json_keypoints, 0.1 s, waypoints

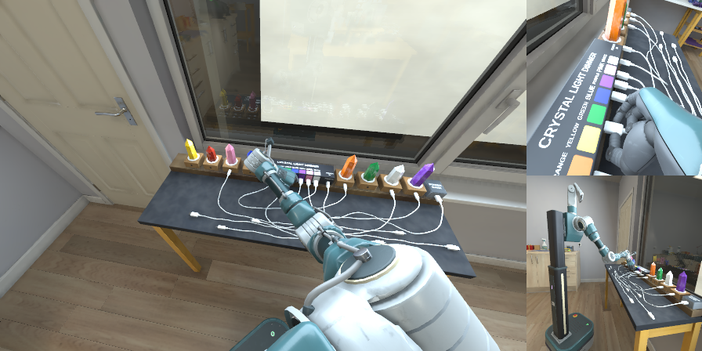R 509 -445 47, 25 -31 -92, -79 -61 -1, 5, tips 14 34 106, 17 62 110, 6 45 63, -10 43 55, -22 42 51. Base. Head -35 48. Camera 117 -49 695, 55 -38 -75, -57 -82 0
{"arm": {"points": [478.2, -408.2, 157.3, 518.6, -437.5, 47.5, 498.4, -452.9, 47.1], "thumb": [13.9, 33.5, 105.9], "index": [17.5, 62.4, 110.0], "middle": [6.5, 45.4, 62.9], "ring": [-9.9, 43.1, 55.2], "little": [-22.3, 42.2, 50.8]}, "base": [0.0, 0.0, 0.000], "head": [-0.608, 0.839]}

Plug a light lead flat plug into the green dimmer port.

{"arm": {"points": [476.4, -406.4, 160.8, 519.4, -433.7, 51.1, 495.1, -452.7, 50.6], "thumb": [14.4, 28.3, 106.3], "index": [17.0, 67.1, 109.3], "middle": [6.5, 44.8, 64.9], "ring": [-9.9, 42.1, 57.1], "little": [-22.0, 42.2, 51.0]}, "base": [0.2, -0.2, -0.001], "head": [-0.606, 0.835]}
